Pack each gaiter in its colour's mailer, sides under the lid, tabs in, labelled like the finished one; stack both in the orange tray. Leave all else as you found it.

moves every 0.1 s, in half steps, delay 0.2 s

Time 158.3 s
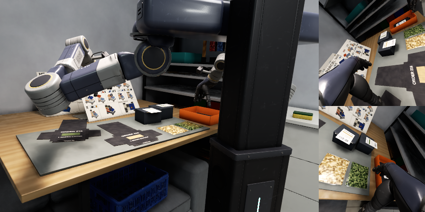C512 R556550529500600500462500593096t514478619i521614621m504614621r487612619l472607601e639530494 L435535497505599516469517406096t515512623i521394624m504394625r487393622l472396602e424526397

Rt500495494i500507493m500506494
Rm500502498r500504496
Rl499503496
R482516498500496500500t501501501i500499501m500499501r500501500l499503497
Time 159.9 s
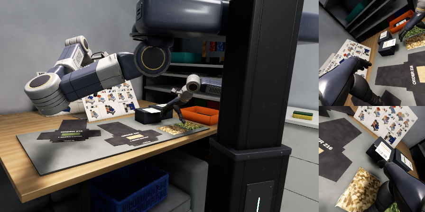C512 R518576526500600499435501576096t515465607i521629608m504629609r487630605l470624584e614537504 L435535497505599516469517406096t515512623i521394624m504394625r487393622l472396602e424526397

hold
R502502500
R504502501
hold
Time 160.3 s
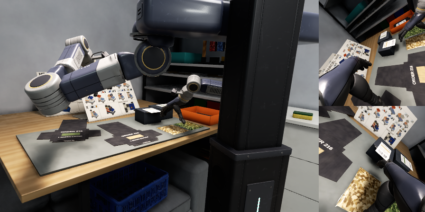C512 R518576526500600500434500575096t515465607i521629608m504629609r487630605l470624584e614537504 L435535497505599516469517406096t515512623i521394624m504394625r487393622l472396602e424526397

hold
hold
R502520498500502500500
R502540498
R504548499500502500500
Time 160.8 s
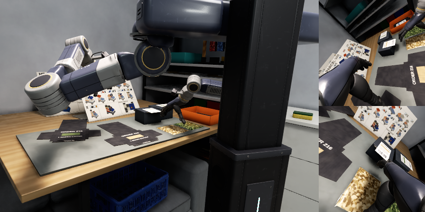C512 R519576526500600500435500576096t515465607i521629608m504629609r487630605l470624584e615538504 L435535497505599516469517406096t515512623i521394624m504394625r487393622l472396602e424526397

R504546499
R504534499
R504524501
R502520498
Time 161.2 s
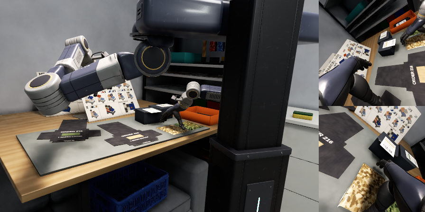C512 R519586526500600500436501576096t515465607i521629608m504629609r487630605l470624584e615543500 L435535497505599516469517406096t515512623i521394624m504394625r487393622l472396602e424526397

R502518498e498498502
hold
R502506498
hold
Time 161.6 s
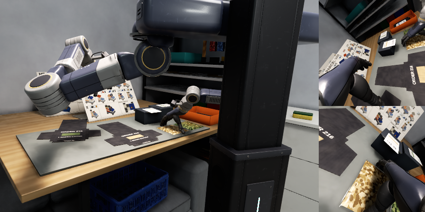C512 R519589526500600500435500576096t515465607i521629608m504629609r487630605l470624584e615543500 L435535497505599516469517406096t515512623i521394624m504394625r487393622l472396602e424526397

hold
R502502500
R502500500t500503503i500494504m500497503r500495504l501497503
Rt500505505i500493505m500496504l501497504
R505498495i500494505m500495504r500495504
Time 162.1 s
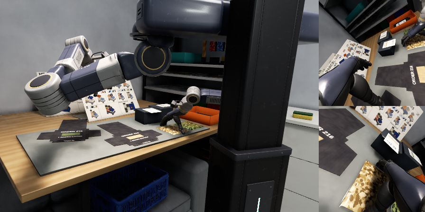C512 R519589526500600500435500576096t515465608i521628609m504629609r487629606l470624585e615543500 L435535497505599516469517406096t515512623i521394624m504394625r487393622l472396602e424526397

R519500478t500504503i500496503m500495504r500495504l501498503
R534500462t501504502i500495503m500494504r500495504l501496504
R541502453t500503502i500499501l501496504
R543504449t500499499m500499500r500496503l501495505e538504477
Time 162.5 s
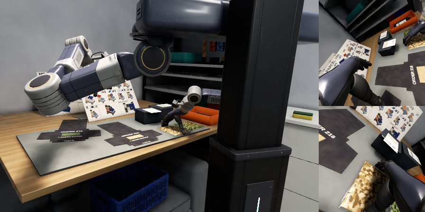C512 R522588523500600500435500576096t515469612i521622613m504626613r487622612l471620590e619544497 L435535497505599516469517406096t515512623i521394624m504394625r487393622l472396602e424526397

R543504451t500502501i500498501m500498500r500499500e538500477
R538504457r500498501e534500476
R524504471t500503502i500496502m500498501
Ri500498501r500499501
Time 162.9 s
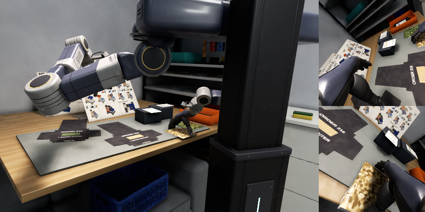C512 R531588513500600500435499576096t515470612i521622614m504624613r487621612l472615594e627546491 L435535497505599516469517406096t515512623i521394624m504394625r487393622l472396602e424526397

Rt499500500i500499500m500499500r500499500
R502504498t500499498i500501499m500501499r500500499l500501499
Rt500497497i500502498m500502498r500502498l500503498
Rt501497497i500504497m500504497r500504497l500504496
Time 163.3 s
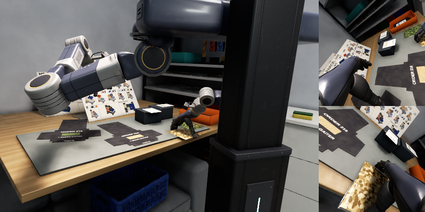C512 R532588512500600500436500576096t515469612i521622613m504625613r487622612l472615594e628546490 L435535497505599516469517406096t515512623i521394624m504394625r487393622l472396602e424526397

Rt500497497m500504497l499504496
Rt500498498i500503497r500503497l499503497
Ri500504497r500505496l498506493
R502500498i500503498
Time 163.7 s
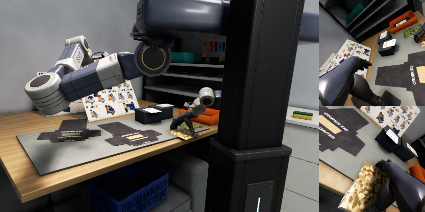C512 R532588511500600500435500576096t515466608i521626610m504629609r487626609l471619590e628546490 L435535497505599516469517406096t515512623i521394624m504394625r487393622l472396602e424526397

R502494498t500499499
R502488498
R502484498
R502484498500498500500t500502503i500494505m500496504r500495504l501498503
